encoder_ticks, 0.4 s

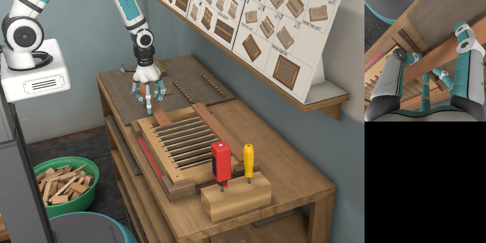R joints -4 34 128 1 18 2, 451 30 105, 0 1 -100, 100 1 0, 37, tips 0 -27 146, 89 -29 145, 14 23 145, -14 23 145, -93 -31 144. Torso joints 752. Base. Camera 105 -1463 882, 26 83 -50, 94 -34 -8
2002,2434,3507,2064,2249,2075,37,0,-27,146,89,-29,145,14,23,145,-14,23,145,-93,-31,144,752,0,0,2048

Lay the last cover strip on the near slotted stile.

2196,2414,3531,2047,2246,1898,22,0,2,128,89,-29,145,10,-1,133,-9,-1,133,-93,-30,144,752,0,0,2048
